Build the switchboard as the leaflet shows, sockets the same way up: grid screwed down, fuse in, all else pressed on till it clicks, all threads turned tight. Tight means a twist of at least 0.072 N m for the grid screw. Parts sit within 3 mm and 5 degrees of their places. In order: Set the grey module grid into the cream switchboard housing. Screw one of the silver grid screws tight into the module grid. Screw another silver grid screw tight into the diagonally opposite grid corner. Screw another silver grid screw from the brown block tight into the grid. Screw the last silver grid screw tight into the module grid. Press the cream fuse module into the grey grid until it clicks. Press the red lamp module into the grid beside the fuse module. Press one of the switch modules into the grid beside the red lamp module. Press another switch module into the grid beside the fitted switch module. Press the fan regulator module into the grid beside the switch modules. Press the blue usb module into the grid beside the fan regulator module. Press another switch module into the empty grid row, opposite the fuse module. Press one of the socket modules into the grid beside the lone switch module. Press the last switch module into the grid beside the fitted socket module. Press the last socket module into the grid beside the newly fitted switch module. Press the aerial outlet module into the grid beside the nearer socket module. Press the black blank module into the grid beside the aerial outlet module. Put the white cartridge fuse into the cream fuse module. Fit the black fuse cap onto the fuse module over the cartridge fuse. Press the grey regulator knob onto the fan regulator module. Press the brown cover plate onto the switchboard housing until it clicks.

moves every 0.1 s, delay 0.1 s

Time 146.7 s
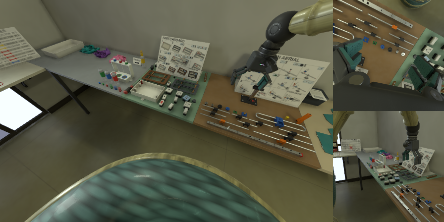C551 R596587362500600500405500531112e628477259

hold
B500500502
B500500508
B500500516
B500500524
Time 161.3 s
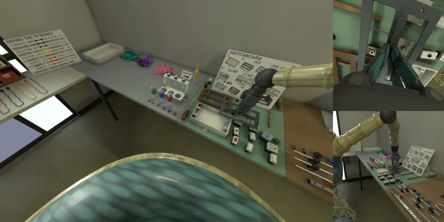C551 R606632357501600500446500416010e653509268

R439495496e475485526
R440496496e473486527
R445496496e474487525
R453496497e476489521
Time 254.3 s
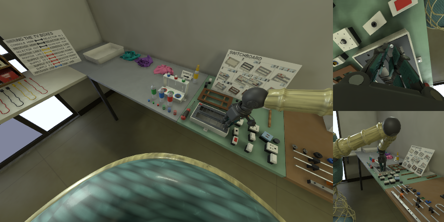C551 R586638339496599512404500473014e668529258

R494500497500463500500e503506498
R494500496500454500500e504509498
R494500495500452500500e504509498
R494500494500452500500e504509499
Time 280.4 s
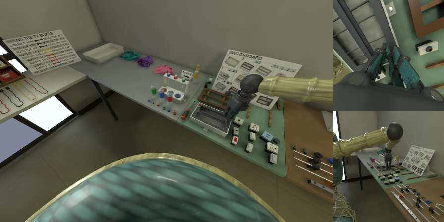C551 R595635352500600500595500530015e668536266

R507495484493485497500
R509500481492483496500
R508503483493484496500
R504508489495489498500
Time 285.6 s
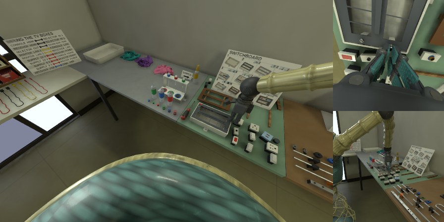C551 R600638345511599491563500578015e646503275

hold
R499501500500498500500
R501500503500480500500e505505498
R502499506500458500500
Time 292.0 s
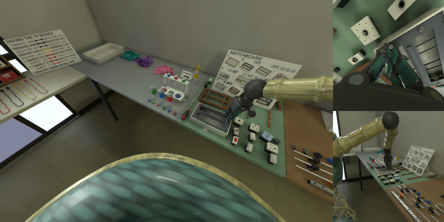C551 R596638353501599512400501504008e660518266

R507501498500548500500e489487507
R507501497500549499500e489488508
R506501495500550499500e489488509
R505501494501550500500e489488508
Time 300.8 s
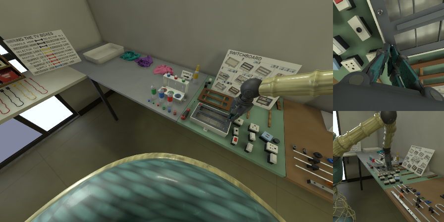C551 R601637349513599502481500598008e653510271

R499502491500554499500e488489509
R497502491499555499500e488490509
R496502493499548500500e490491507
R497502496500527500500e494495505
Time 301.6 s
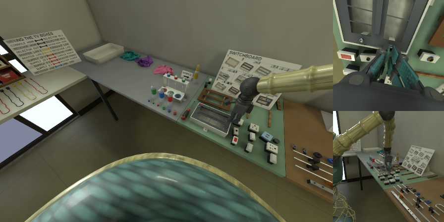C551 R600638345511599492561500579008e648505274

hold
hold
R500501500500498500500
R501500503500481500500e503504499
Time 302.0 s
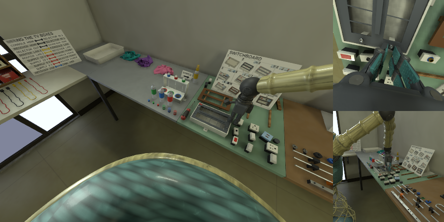C551 R600638345511599492560500580015e648505274

R502499506499459500500e508508496
R502499508499447500500e510510494
R501499509500445500500e511511493
R499499508500446500500e512511492
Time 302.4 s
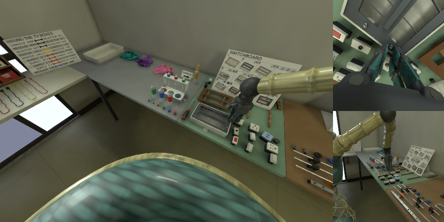C551 R601637348514599500495501600015e652509272

R498500508500448500500e512511492
R496500508500449500500e511511492
R495500507500450500500e511512492
R494500505500450500500e511512492
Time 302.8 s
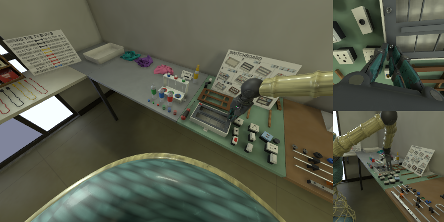C551 R599637352510599509427501568015e657514268

R493500504500451500500e511512492
R492500503500452500500e511513492
R492500502500453501500e511515492
R492500500500453501500e510514493
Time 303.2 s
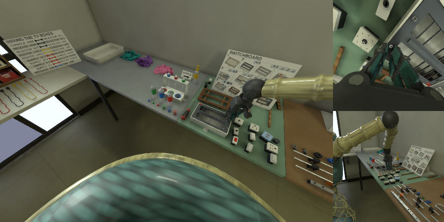C551 R596637353501599512400501503015e661520265

R492500498500452500500e509513494
R493500497500452500500e508513495
R493500497500453500500e508515496
R494500496500453500500e508515497
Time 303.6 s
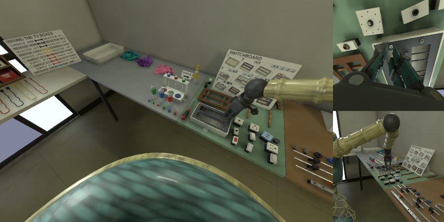C551 R593637352493599510422501437015e665525263

R495500494499453500500e507514498
R496499493499452501500e506513499
R497500492500452501500e505512499
R499500492500452500500e504511501
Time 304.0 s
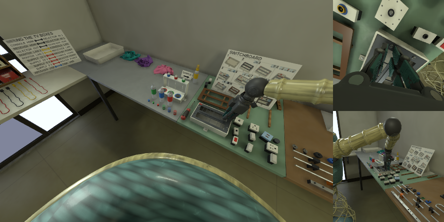C551 R592637349488599502482500402015e667531262

R500500492500452500500e502511503
R501500493500451500500e502509503
R502500493499450500500e501509505
R504500493499449500500e500507505
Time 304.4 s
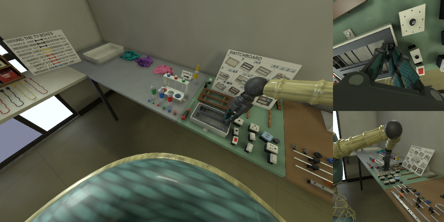C551 R592638346490599493553499415015e668535264

R506500494500447500500e500505504
R507500495500446500500e500504504
R507500497499446500500e500504505
R507500499499446500500e499504505
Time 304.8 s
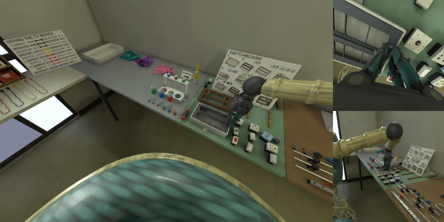C551 R595637344498599487598499479015e668537265

R508500500500446500500e499501503
R508501501500445500500e499502503
R506501502500456500500e500503502
R503501502500477500500e500502501
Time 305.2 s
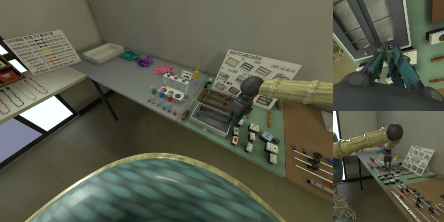C551 R598638344507599488586500551015e669538266

R501500501
hold
hold
hold
R499500500500500500485
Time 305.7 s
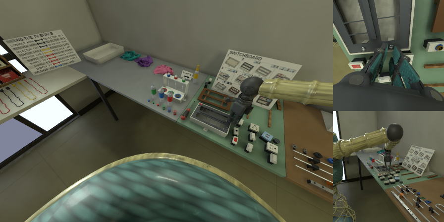C551 R599638344508599489583500556015e668538266

hold
hold
hold
R499500500500503500500
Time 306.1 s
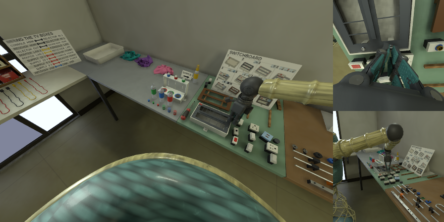C551 R599638344508599489583500556008e668538266

R497500499500521500500
R493500498500541500500e500498499
R492500498500552500500e500500499
R491500500500555500500e501499497
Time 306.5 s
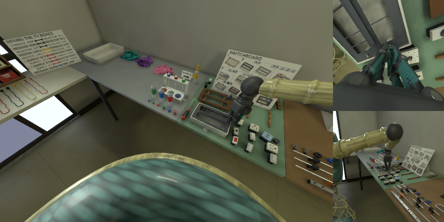C551 R596638343502599487600499509008e668538266

R491501501500555500500e501498496
R491501503500555500500e501498496
R492501504500554500500e501496495
R493501505500553501500e501495494
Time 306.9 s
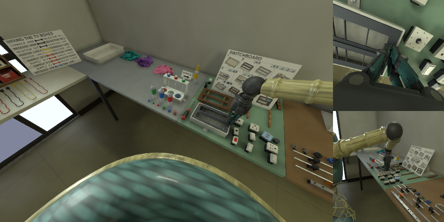C551 R593638345493599489576498435007e668536265

R494501506501552501500e500496495
R496501507501551500500e500495495
R497501508500550500500e499493497
R499501508500549501500e498492497
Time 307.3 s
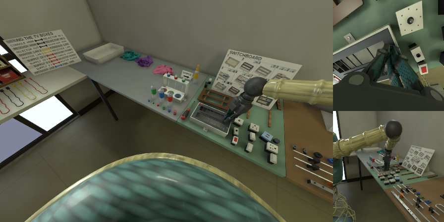C551 R592638348489599498510499400007e668533263

R500501508501548501500e498491497
R501501508501548500500e497491499
R503501507501547500500e495489501
R504501507501547500500e494487501
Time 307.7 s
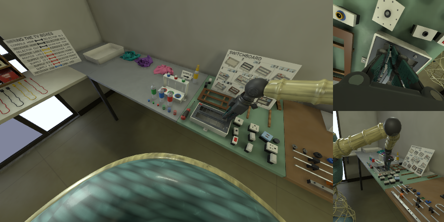C551 R592638351490599507442500419007e666528263

R505501506501547500500e493487503
R506501505501547499500e492487504
R506501504500547499500e492486505
R507501502500548500500e491487506
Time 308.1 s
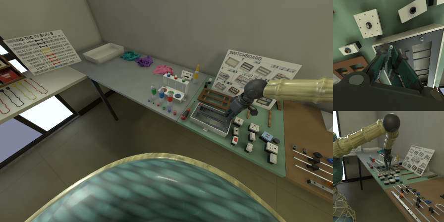C551 R595638353498599512403501475007e663522264

R507501501501548500500e491487506
R507501499501548500500e491488506
R507502498501548500500e491489507
R507502496500549500500e490489508
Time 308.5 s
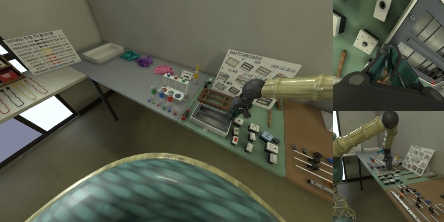C551 R598638352507599511411501545007e659517267

R506502495500550500500e490489508
R505502494501551500500e490489508
R504502493501552499500e490490508
R502502492500552499500e489490509
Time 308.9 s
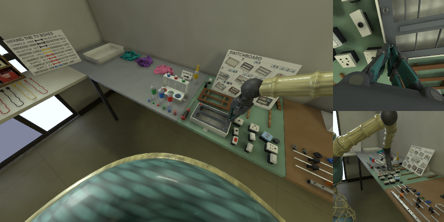C551 R601638350513599504466500594007e655512270

R501502491500553499500e489490509
R499502491500555499500e489490509
R497502491500556499500e488490509
R497502493500544500500e491492506
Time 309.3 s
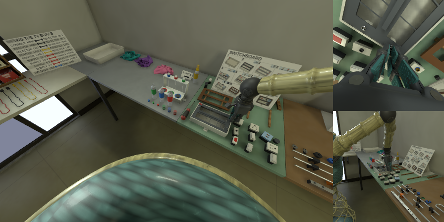C551 R600638346512599494545500590007e650508273

R498502497499522500500e495496504
hold
hold
hold
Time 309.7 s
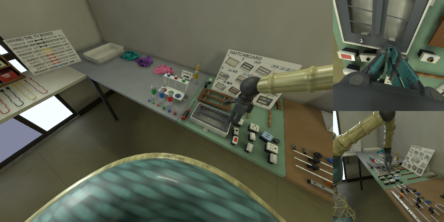C551 R600637345511599491561500579007e649506273

R500502500500499499510
R500502500500499499507
hold
hold
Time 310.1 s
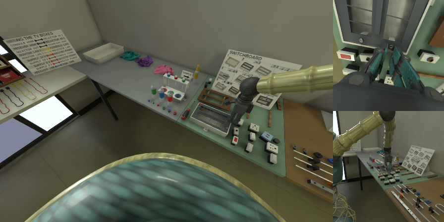C551 R600638345512599492561500579014e649506274

R500501501500488500500
R502500504499467501500e508508496
R503499507499451500500e512512494
R502499509500445500500e512511493
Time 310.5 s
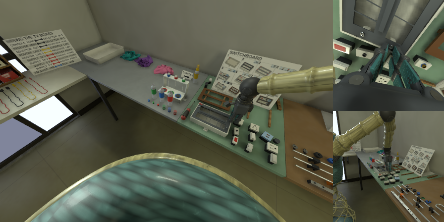C551 R601638347513599496523500597014e651509272

R499500509500445500500e511510493
R497500508500447500500e510511493
R497500508500448500500e511511492
R496500507500449500500e511512492
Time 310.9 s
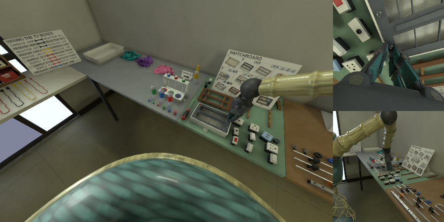C551 R600638351512599506446501584014e656513269

R494501506500450500500e510512493
R493501505500451500500e510513493
R492501504500451500500e510512493
R492500502500451500500e510513492
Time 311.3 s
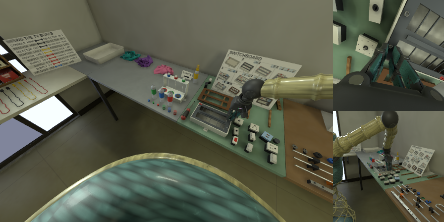C551 R597638353504599512403501526014e660518266

R492500500500452501500e510514492
R492500499500452501500e510514493
R493500498501452500500e509514494
R493500497501453500500e508514496
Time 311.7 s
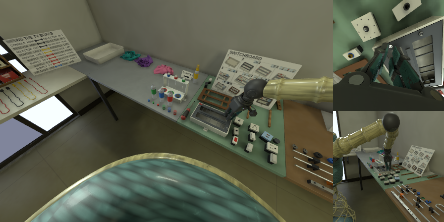C551 R594637352495599511410501456014e664524263

R493501496500453500500e508514497
R494500495500452500500e507514498
R496501493500452500500e506514498
R497501493500454500500e505512499
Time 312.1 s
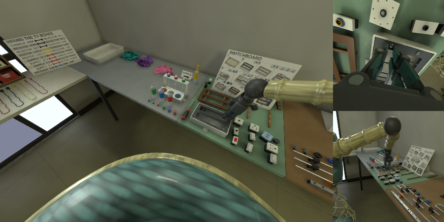C551 R592638350489599505461501408014e667530262

R498502495499469500500
R498501498500487500500
hold
R499501500500500500500
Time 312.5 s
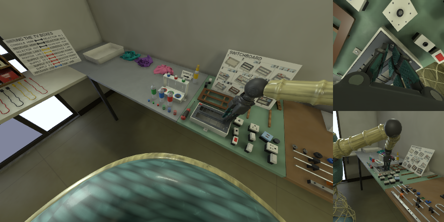C551 R591638349488599502489500401014e668532263

hold
R499501500500500500486
hold
R500501500500501500500
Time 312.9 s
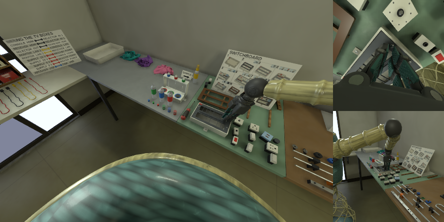C551 R591638349488599501489500401008e667532263

R500500501
R500500501500502500500
R501500503500516500500
R502500505501535500500e498491497
